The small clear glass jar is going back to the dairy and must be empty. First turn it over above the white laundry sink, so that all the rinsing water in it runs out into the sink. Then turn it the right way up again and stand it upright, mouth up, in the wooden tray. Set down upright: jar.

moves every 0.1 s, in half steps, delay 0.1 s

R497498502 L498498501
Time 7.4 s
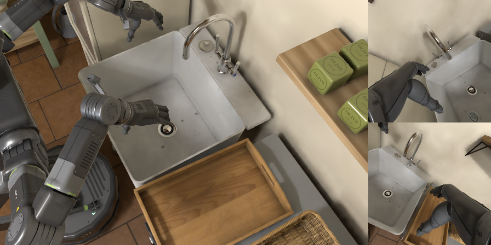C564 R477739368500600500588500548096t515488623i521606624m504606625r487607622l472604602e425707286 L474747458500600500412500452096t515512623i521394624m504394625r487393622l472396602e399733494

hold
R498498501503502501500
R497500499508506505500
R499504498512510509500
R499506498517516513500e497510490 L496498500
R499508498521520515500
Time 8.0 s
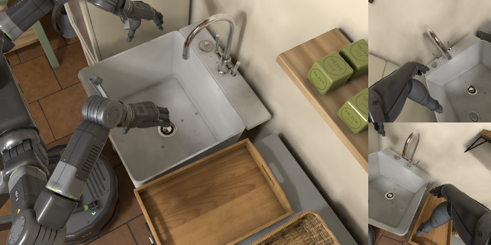C564 R477740368495600507590501544096t515488623i521606624m504606625r487607622l472604602e425708285 L474747457500600500412500452096t515512623i521394624m504394625r487393622l472396602e399732494

R497508499526524519500e493516485 L497498502
R499510498529526525500e497522483
R500510500534530529500e496526481
R503512501537534534500e499532479
R504514502542538538500e499538479
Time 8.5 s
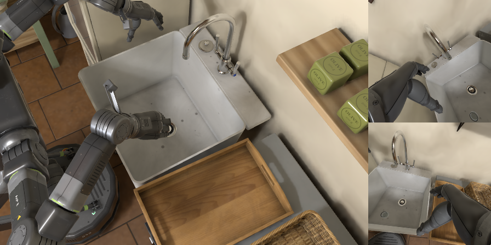C564 R477742369480592534596513523096t515488623i521606624m504606625r487607622l472604602e424713281 L474747457500600500412500452096t515512623i521394624m504394625r487393622l472396602e399732494

R505512504545542543500e501542478
R504514507546544549500e502544480
R508512509548544555500e505544481
R512514512549546561500
R513514513549548566500
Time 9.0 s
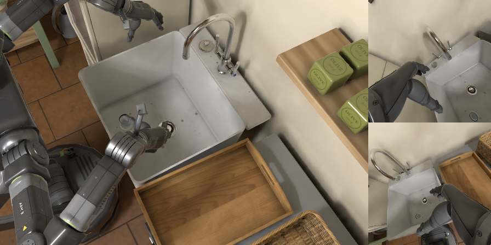C564 R479745372468556576587550500096t515488623i521606624m504606625r487607622l472604602e424724275 L474747457500600500412500452096t515512623i521394624m504394625r487393622l472396602e399733494

R514518515549546573500e511556487
R516518518548546579500e518562491
R519522524547544586500e523562495
R519524528545542590500e522558498
R519530531542538596500e525556503
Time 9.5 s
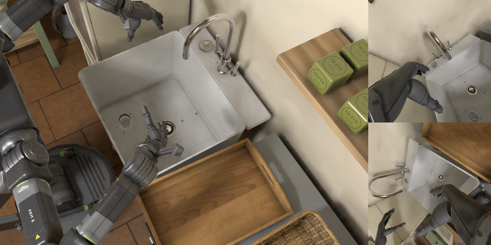C564 R484748377487499599533594506096t515488623i521606624m504606625r487607622l472604602e428738272 L474747457500600500412500452096t515512623i521394624m504394625r487393622l472396602e399733494

R516534537538534601500e527552507
R513540544534530606500e536550513
R508544551530526611500
R501548556524522612500
R494552560518518615500e543546528
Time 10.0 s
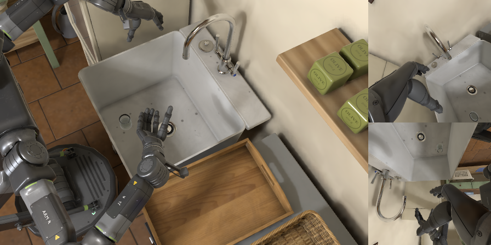C564 R490758388530477592450579536096t515488623i521606624m504606625r487607622l472604602e436752275 L474747458500600500412500452096t515512623i521394624m504394625r487393622l472396602e399732494

R487554567513514618500e542534531
R478552572508510617500e545524536
R468558575502506618500e545522540
R462556572496504613500e544518541
R455554569492504610500e543510544
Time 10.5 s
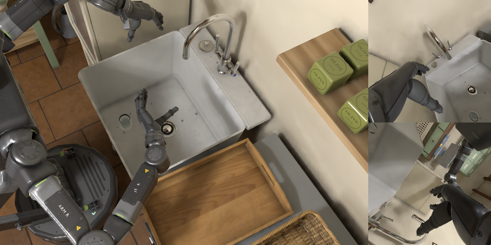C564 R486774405547515587412496548096t515488623i521606624m504606625r487607622l472604602e447761284 L474747458500600500412500452096t515512623i521394624m504394625r487393622l472396602e399732494

R449552566485502607500e542504542
R445548564482502605500e541498545
R445546557476502599500e539496549
R445546552472504597500e536490548
R447544544471506590500e534484548
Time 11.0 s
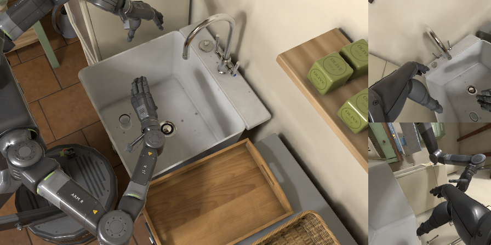C564 R473788420517556581443438555096t515488623i521606624m504606625r487607622l472604602e458762296 L474747458500600500412500452096t515512623i521394624m504394625r487393622l472396602e399732494

R452544536469508584500e532480549
R458542530466510579500
R463540525465512573500
R468538520465514566500
R473538514466516560500
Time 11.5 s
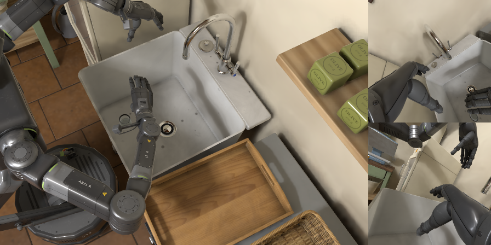C564 R459801429468574560504438578096t515488623i521606624m504606625r487607622l472604602e466757308 L474747458500600500412500452096t515512623i521394624m504394625r487393622l472396602e399732494

R480534510467516553500
R484532505468518547500
R489530502469518542500
R493528500472518535500
R497524499475518529500
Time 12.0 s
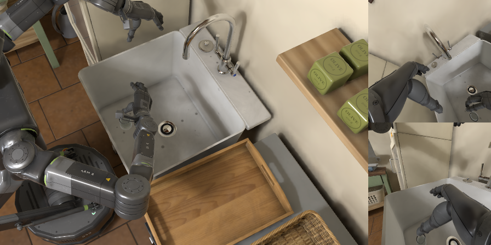C564 R455810430444569546538472588096t515488623i521606624m504606625r487607622l472604602e470750317 L474747458500600500412500452096t515512623i521394624m504394625r487393622l472396602e399732494

R501522497478518525500
R500518496482514520500
R501514497484512517500
R501510497488510512500
R501506497492508510500
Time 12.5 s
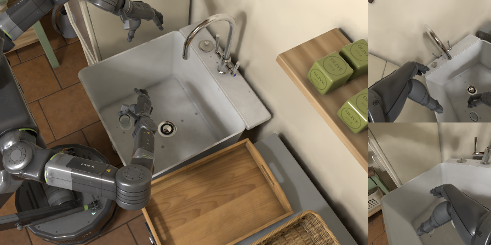C564 R455815429437565543553496585096t515488623i521606624m504606625r487607622l472604602e471745322 L474747458500600500412500452096t515512623i521394624m504394625r487393622l472396602e399732494

R499502498
R498498501498502501500
hold
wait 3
R496498500
R496496500
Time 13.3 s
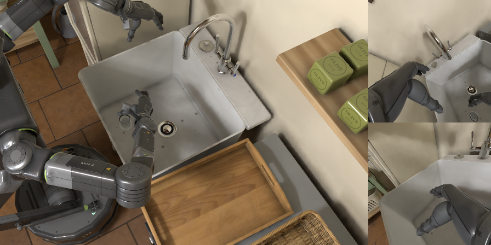C564 R455816428436564543556500583096t515488623i521606624m504606625r487607622l472604602e471743323 L474747458500600500412500452096t515512623i521394624m504394625r487393622l472396602e399732494

R496496500
hold
hold
R501514509499494498500t500502501i500498501m500497500r500497500l500498501
R504534519497490495500t500508501i500492501m500492500r500492500l500494503
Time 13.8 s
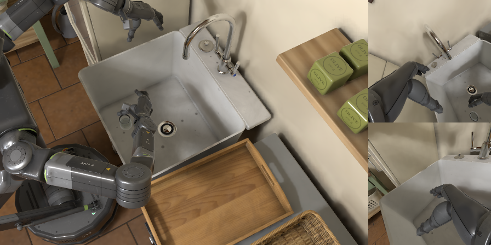C564 R455816428436564543556500583096t515488623i521606624m504606625r487607622l472604602e471743323 L474747458500600500412500452096t515512623i521394624m504394625r487393622l472396602e399732494

R506556529495484491500t500511501i500489501m500488500r500488500l500492504
R507568535495480491500t500507500i500494500m500489500r500490500
R508582540493476488500t500505500i500496500m500495500r500495500l501496502e513544583
R509594541493472485500t500505501i500497500r500498500l500497501e508552594
R506598541494468483500t500516501i500491501m500497500l500498501
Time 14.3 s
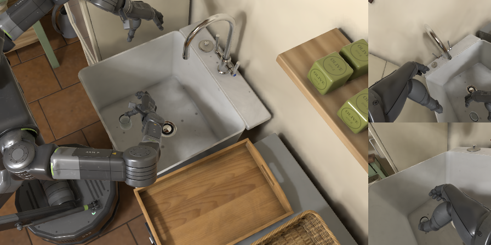C564 R457834436435571528540500592079t515499624i521595625m504593625r488594622l472596607e474750339 L474747458500600500412500452096t515512623i521394624m504394625r487393622l472396602e399732494

R504596537496468481500t500503500i500499500m500499500l500500501
R499590533496468481500t500509500i500497500m500497500e486564581
R496582528497468483500t500493499i500503499m500501500e481568565
R495568519497472483500e481562549
R494558513498476485500l500501500e482554536
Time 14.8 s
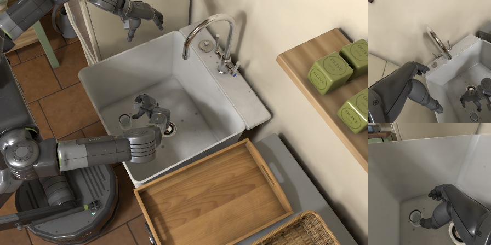C564 R458858444441580507511500599069t515507625i521591625m504592625r488593622l472593608e472765362 L474747458500600500412500452096t515512623i521394624m504394625r487393622l472396602e399732494

R494544509499480487500i500501500e483544526
R491536505501482490500
R495524503502486492500t500499500
R494518501500490493500
R496508500500494496500
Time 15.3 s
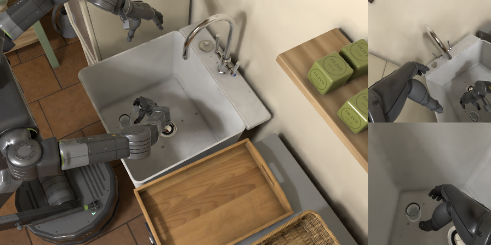C564 R457868445448585498496500600075t515502624i521593625m504592625r488593622l472594607e468776369 L474747458500600500412500452096t515512623i521394624m504394625r487393622l472396602e399732494

R497502499
hold
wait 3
R500498500
hold
R499498498
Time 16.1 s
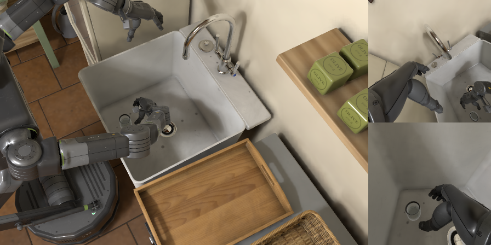C564 R457870445449586496493500600076t515501624i521592625m504592625r488593622l472594607e467777370 L474747458500600500412500452096t515512623i521394624m504394625r487393622l472396602e399732494

hold
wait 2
R489508502500498500500t500502500i500498500r500497500l500497501e496518498
R479520501500494500500t500510501i500495501m500498500e491532496
R467536499500494500500t500503500i500497500r500498500e485546498
R463542501502494499500t500507500i500496500m500498500r500499500e479546504
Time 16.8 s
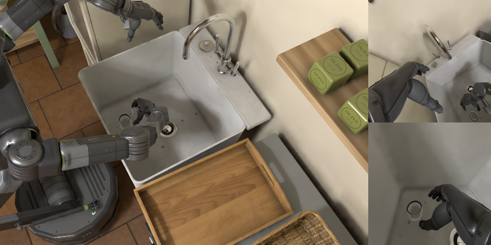C564 R455873445449586495491500600069t515506625i521589626m504592625r488591622l472592608e467780369 L474747458500600500412500452096t515512623i521394624m504394625r487393622l472396602e399733494

R460548499500494500500t500497500i500501500m500498500e476544507
R461546498t500497500i500501500
R467542496
R473534498
R477526497
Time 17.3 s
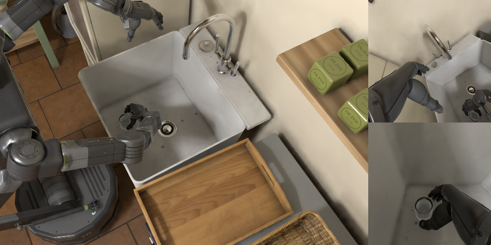C564 R445884445449586493487500599069t515505625i521589625m504589625r488590622l472591608e462790371 L474747458500600500412500452096t515512623i521394624m504394625r487393622l472396602e399732494

R482518497
hold
R496502498
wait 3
Rt500502500i500498500m500497500r500497500l500494501
Rt500508500i500492500m500492500r500492500l500489501
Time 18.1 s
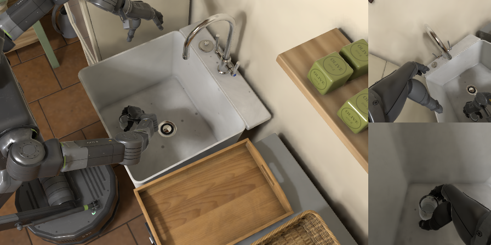C564 R443888445449586494488500599070t515504625i521589625m504589625r488590622l472591608e459794371 L474747458500600500412500452096t515512623i521394624m504394625r487393622l472396602e399732494

Rt500511500i500488500m500488500r500488500l500486501
Rt500511500i500488500m500488500r500488500l500490500
Rt500510500i500494500m500495500r500494500l500496500
Rt500498500i500495500m500501500r500495500l500498500
Rt500504499i500497499m500498499r500495500l500498500
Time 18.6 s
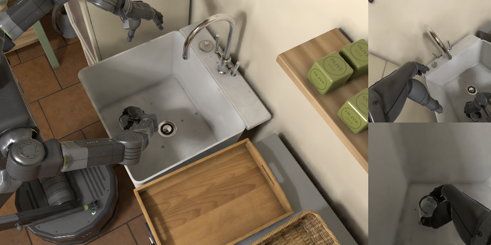C564 R443888445449586494488500599048t515514625i521577626m504578626r488577622l472576609e460794371 L474747458500600500412500452096t515512623i521394624m504394625r487393622l472396602e399732494

Rt501511498i500494499m500496499r500496500
R498496501t501518497i500492499m500494499
R500480500m500495499
R500462500t501517498i500489499m500493499r500498500l500498500
R504442500r500497500
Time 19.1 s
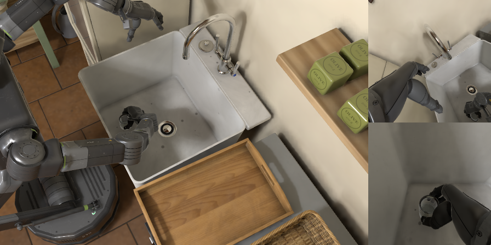C564 R443887445449586493487500599046t515516624i521576626m504578625r488572622l472574609e460793371 L474747458500600500412500452096t515512623i521394624m504394625r487393622l472396602e399732494

R504434500502498499500i499489498m500492499l500498500
R507436500t501518497
R505444501
R505454501
R505464501
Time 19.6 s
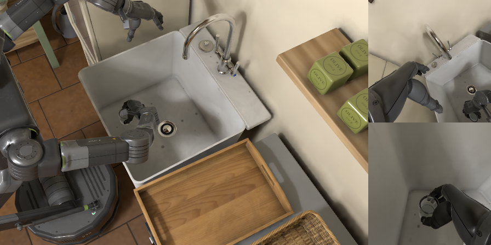C564 R444873445450586494487499599046t515515624i521576626m504577626r488569622l472572609e467781367 L474747458500600500412500452096t515512623i521394624m504394625r487393622l472396602e399732494

R502480499
hold
R499496498
hold
hold
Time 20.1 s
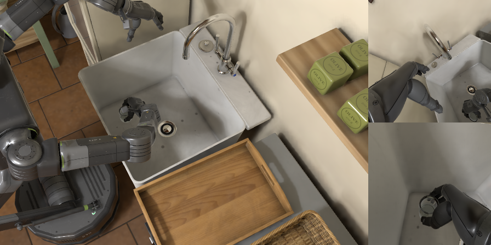C564 R445868445450586494487500599046t515515624i521576626m504577626r488569622l472572609e468777367 L474747458500600500412500452096t515512623i521394624m504394625r487393622l472396602e399732494

R516494507
R535490516501500497500
R554482523503500493500
R564472529508500486500
R574458530514500473500
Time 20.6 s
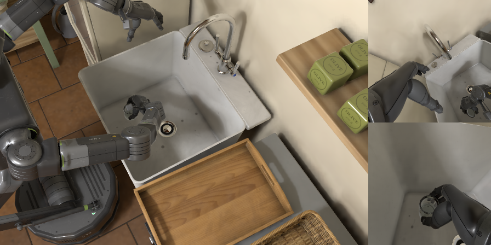C564 R452867448452587494487499599046t515515624i521576626m504577626r488569622l472572609e468777369 L474747458500600500412500452096t515512623i521394624m504394625r487393622l472396602e399732494

R578446528520500460500
R571436520527502448500
R555434513530500442500
R541436506530500442500
R532438502529500443500
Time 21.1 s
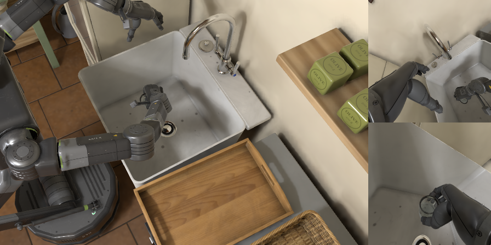C564 R470856455481598510485487598046t515515624i521576626m504577626r488569622l472572609e472766364 L474747458500600500412500452096t515512623i521394624m504394625r487393622l472396602e399732494

R522442498528500446500
R518444499530500445500
R514450496529500447500
R511454495527500448500
R509454495527500451500
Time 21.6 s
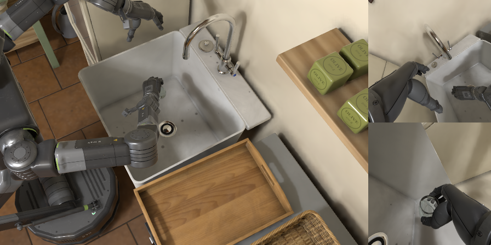C564 R479840456533587537473471592046t515515624i521576626m504577626r488569622l472572609e474756355 L474747458500600500412500452096t515512623i521394624m504394625r487393622l472396602e399732494

R507456496525500452500e500532462
R506458494525502452500t501519497i500488498m500492498r500499500l500498500e499544461
R506462491523502453500
R505462492524500455500
R503462493524500455500
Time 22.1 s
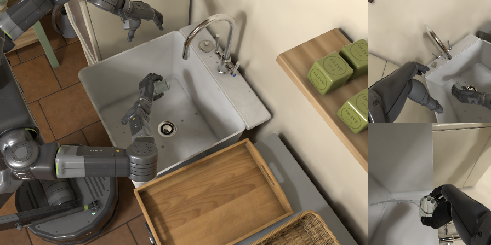C564 R483828455564555553460465585046t516515625i521575626m504576626r488569622l472570609e474762346 L474747458500600500412500452096t515512623i521394624m504394625r487393622l472396602e399733494

R501462495523500453500e495528491
R503460493523500453500e496522500
R503460493525500452500e496522500
R503460493527500451500e496524505
R503456493527500448500e495522508
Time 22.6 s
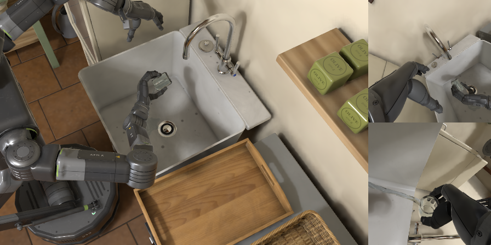C564 R485818454578518560447467578046t516515625i521575626m504576626r488569622l472570609e473769344 L474747458500600500412500452096t515512623i521394624m504394625r487393622l472396602e399732494

R502454492526500447500e496518509
R503450489527500444500e497516514
R504448491529500443500e497514518
R504446491530500445500e496510521
R504446491528500446500e497506523
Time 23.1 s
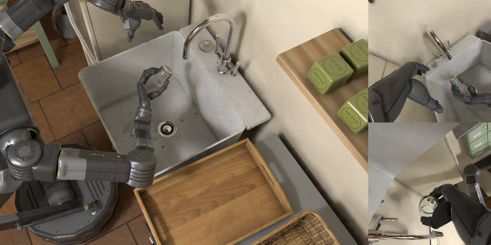C564 R486803451572461558432479570045t516515625i521575626m504576626r488569622l472570609e472774346 L474747458500600500412500452096t515512623i521394624m504394625r487393622l472396602e399732494

R503448489527500451500
R501452490522500456500
R502456492519502463500
R501460495517502466500
R500468496515500475500
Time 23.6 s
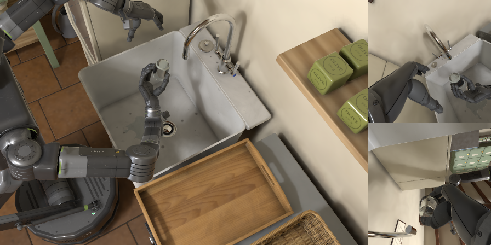C564 R486789448547424545426494567045t516515625i521575626m504576626r488569622l472570609e472774351 L474747458500600500412500452096t515512623i521394624m504394625r487393622l472396602e399732494

R500474496509500480500
R499484498505500490500
R499492498
hold
hold
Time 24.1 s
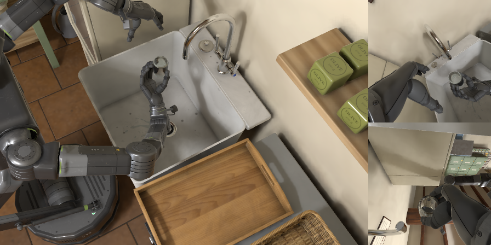C564 R486784447536415538426499567045t516515625i521575626m504576626r488569622l472570609e472774353 L474747458500600500412500452096t515512623i521394624m504394625r487393622l472396602e399732494

hold
R497496495496504509500
R498494489494510520500
R498492480494516532500e505490462
R499492475493520542500
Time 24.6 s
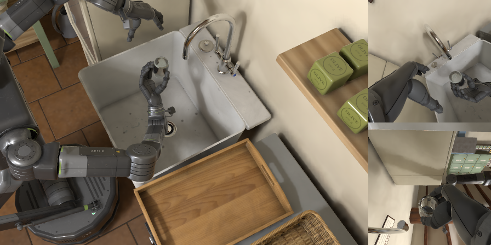C564 R486784446540417539427497568045t516515625i521575626m504576626r488569622l472570609e472773350 L474747458500600500412500452096t515512623i521394624m504394625r487393622l472396602e399732494

R502492468493522551500
R505488462495524557500
R508488455498526558500e496496447
R510488452499526559500e495494454
R515488451503526559500e496494458
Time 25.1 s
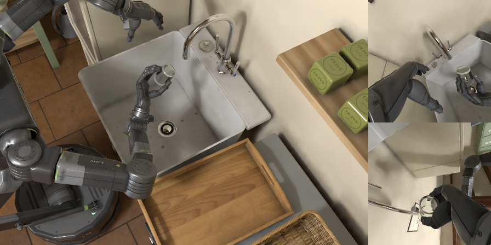C564 R489783438577445531448474581045t516515625i521575626m504576626r488569622l472570609e472772336 L474747458500600500412500452096t515512623i521394624m504394625r487393622l472396602e399732494

R519488446506526560500e494494459
R521488443509526560500e493490462
R524490439510526559500e493486462
R525490438514526557500e493484462
R528490434516526558500e492478463
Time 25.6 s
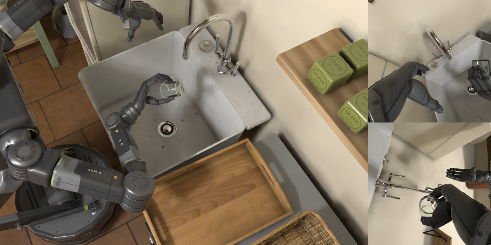C564 R495783424599493510488453587045t516515625i521575626m504576626r488569622l472570609e471769325 L474747458500600500412500452096t515512623i521394624m504394625r487393622l472396602e399732494

R530490433519526559500
R532492429521526558500
R534492428524526555500
R535494427526526554500
R536496424528526553500
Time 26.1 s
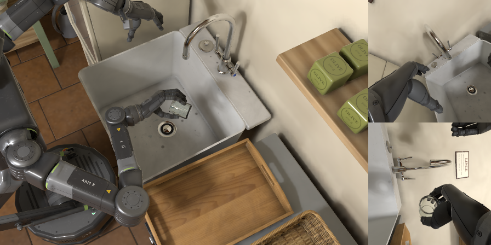C564 R504783403587548490539446574046t516515625i521575626m504576626r488569622l472570609e467764313 L474747458500600500412500452096t515512623i521394624m504394625r487393622l472396602e399732494

R536496424531524551500e467472434
R537498422533524550500e461472432
R538498421536524551500e458476439
R538502421539524549500e455482441
R539504418541524548500
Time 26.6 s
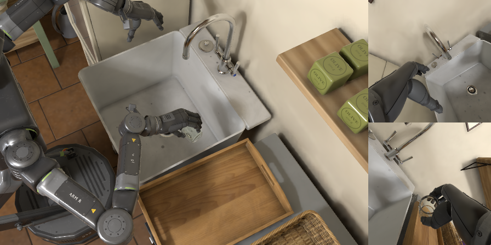C564 R513785384553584493576456548046t516515625i521575626m504576626r488569622l472570609e459757296 L474747457500600500412500452096t515512623i521394624m504394625r487393622l472396602e399732494

R539508413541524545500
R539510411542522542500
R542516404544522541500
R545520398546524538500
R545524400542522531500
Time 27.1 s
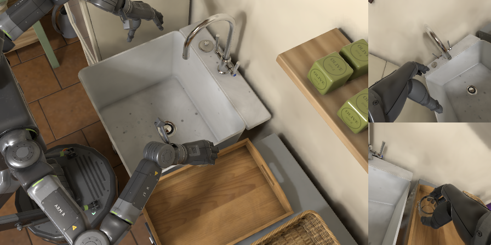C564 R523788362516596521596480517045t516515625i521575626m504576626r488569622l472570609e446755283 L474747458500600500412500452096t515512623i521394624m504394625r487393622l472396602e399732494

R541528405536520525500
R535532418526516519500
R527538430517512513500
R518540449508508505500
R514540461
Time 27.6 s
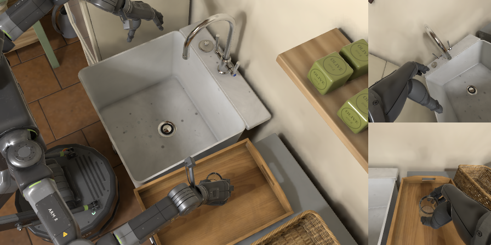C564 R533797340502589547600499498045t516515625i521575626m503576626r488569622l472570609e440755278 L474747457500600500412500452096t515512623i521394624m504394625r487393622l472396602e399733494

R506534480500502500500
R502528492
R499514498
R497504499
hold
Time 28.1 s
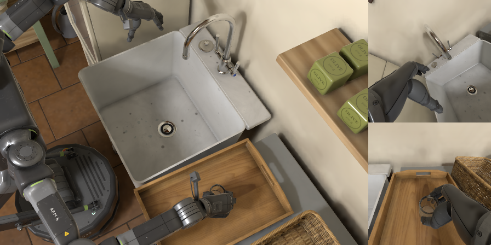C564 R536805334502588548600500496045t516515625i521575626m503576626r488569622l472570609e440755278 L474747458500600500412500452096t515512623i521394624m504394625r487393622l472396602e399733494

hold
hold
hold
R497496502
hold
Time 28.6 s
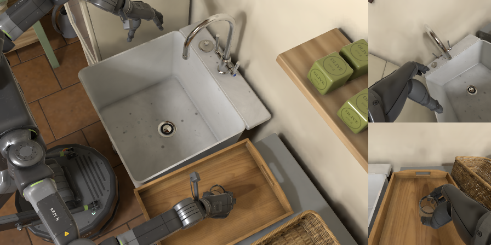C564 R536806334502588547600500496045t516515625i521575626m503576626r488569622l472570609e439755278 L474747458500600500412500452096t515512623i521394624m504394625r487393622l472396602e399733494

hold
hold
R497500502
R497506502
R497512502498502501500
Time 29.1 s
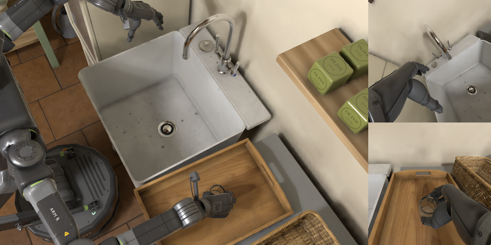C564 R535806334502588547600500496045t516515625i521575626m503576626r488569622l472570609e439755278 L474747458500600500412500452096t515512623i521394624m504394625r487393622l472396602e399733494

R497514499
R497514499
R497512499
R498508501
R498506501
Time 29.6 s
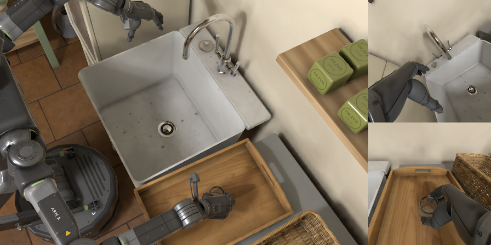C564 R535810334502588547600500495045t516515625i521575626m503576626r488569622l472570609e440756278 L474747458500600500412500452096t515512623i521394624m504394625r487393622l472396602e399733494

R497502502
hold
hold
Rt501515498i500491499m500494499
Rt500505500i500497500m500498500
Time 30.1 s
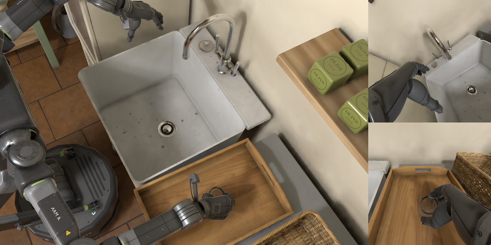C564 R535811334502588547600500495045t516515625i521575626m504576626r488569622l472570609e440756278 L474747458500600500412500452096t515512623i521394624m504394625r487393622l472396602e399733494

Rt500499500i500501500m500501500r500501500l500501500
Rt500499500i500501500m500501500r500502500l500502500
Rt500499500i500502500m500502500r500503500l500503500
Rt500498500i500502500m500503500r500503500l500503500
Rt500495500i500506500m500506500r500507500l500507500
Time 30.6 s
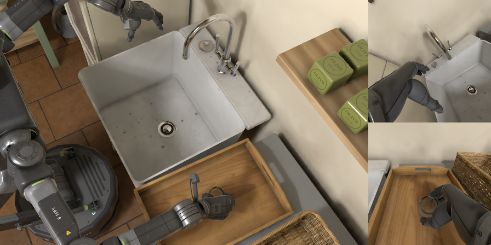C564 R535811334502588547600500495050t516513625i521577626m503578626r488570622l472572609e440756278 L474747458500600500412500452096t515512623i521394624m504394625r487393622l472396602e399733494

Rt500491500i500511500m500510500r500514500l500517500
Rt499490500i500512500m500511500r500516500l500519498
Rt499494500r500514500
hold
Rl500503499
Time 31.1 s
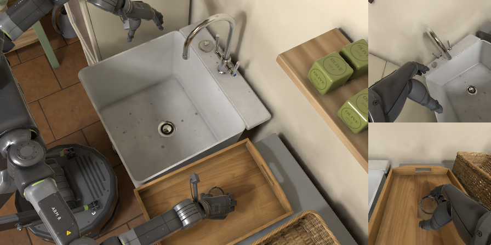C564 R535811334502588547600500495073t515503625i521590626m503591626r488588622l472590609e440756278 L474747458500600500412500452096t515512623i521394624m504394625r487393622l472396602e399733494

R497494499
R498484489
R495472477
R495456465
R496444458
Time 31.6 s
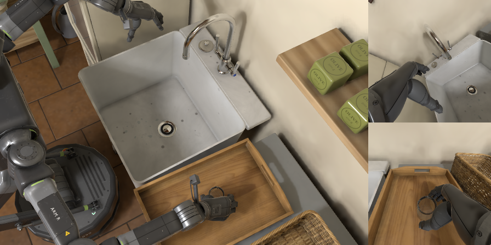C564 R535809332502588547600500495074t515502625i521591626m503591626r488591622l472593608e439755277 L474747458500600500412500452096t515512623i521394624m504394625r487393622l472396602e399733494

R496434455
R495426454
R495426461
R495432468
R497442476
